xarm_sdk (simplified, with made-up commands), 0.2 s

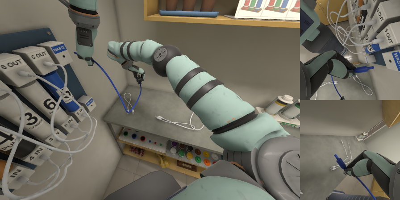R 567 -186 1165, -4 2 -100, -37 -93 0, 0, tips 13 35 105, 14 45 106, 6 38 52. L 493 16 1361, 73 7 -68, 67 -27 69, 0, tips 10 -32 105, 18 -43 106, 4 -41 105. Base. Head -24 42. Camera 85 -34 1500, 66 -30 -69, -41 -91 1
right.set_servo_cartesian([567.2, -185.7, 1164.9, 179.9, 2.5, -21.5])
right.set_gripper_position(0)
right.move_thumb(13.0, 34.6, 105.1)
right.move_index(13.7, 45.2, 106.0)
right.move_middle(5.6, 37.8, 52.0)
left.set_servo_cartesian([493.1, 16.4, 1361.4, 134.6, -14.0, 82.2])
left.set_gripper_position(0)
left.move_thumb(10.4, -31.7, 104.9)
left.move_index(17.9, -42.5, 105.5)
left.move_middle(3.8, -40.8, 105.3)
base.move(0.0, 0.0, 0.0)
head.move(-24.0, 42.0)

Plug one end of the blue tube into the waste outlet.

right.set_servo_cartesian([567.2, -185.3, 1165.3, 180.0, 2.4, -21.5])
right.move_thumb(14.0, 49.2, 99.9)
right.move_index(16.7, 28.8, 99.9)
right.move_middle(5.5, 37.8, 52.4)
left.set_servo_cartesian([509.3, 38.7, 1349.5, 135.9, -11.7, 82.0])
left.move_thumb(13.6, -42.9, 101.1)
left.move_index(17.0, -33.8, 102.0)
left.move_middle(3.4, -37.8, 103.5)
